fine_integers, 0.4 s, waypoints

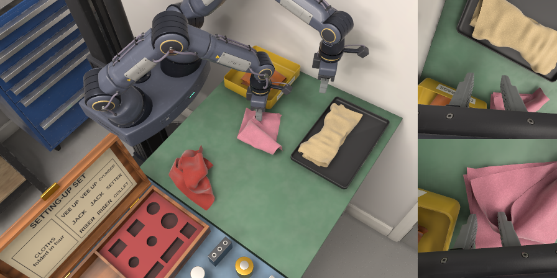R 440 126 23, 2 -5 -100, 42 -91 5, 30. L 598 249 161, 0 0 -100, 39 -92 0, 40. Camera 889 -548 1091, -41 38 -83, 78 62 -10
44013,12601,2299,30167,6638,214,3038,59782,24859,16136,30768,6280,-5,3956

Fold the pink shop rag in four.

42003,12031,2410,30169,6643,224,3038,59778,24845,16146,30774,6282,-2,3956
